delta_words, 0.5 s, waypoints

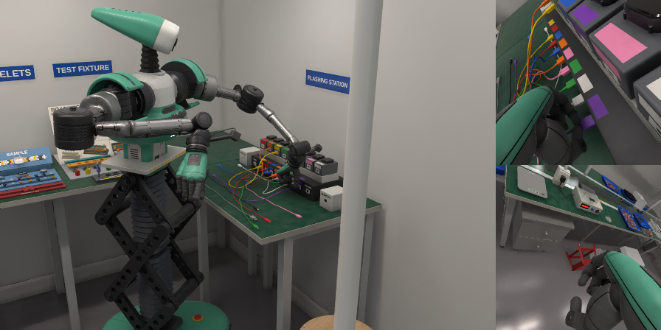R -130 512 1183, 0 100 0, -11 0 -99, 8, tips 18 30 107, 18 64 108, 6 44 74, -10 40 66, -21 39 60. L 184 730 1837, 13 99 -4, 50 -10 -86, 0, tips 16 -40 106, 19 -55 109, 7 -44 66, -10 -41 60, -22 -41 53. Base. Camera 763, 0 32 95, 100 0 0

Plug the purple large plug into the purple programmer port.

R right 2 away 1 tipaway 0 close 1t500500500i500500500m500500500l500500500 L left 1 up 5 near 1 open 10t501509501i498489499m499501508r500500505l501502507 B500500500
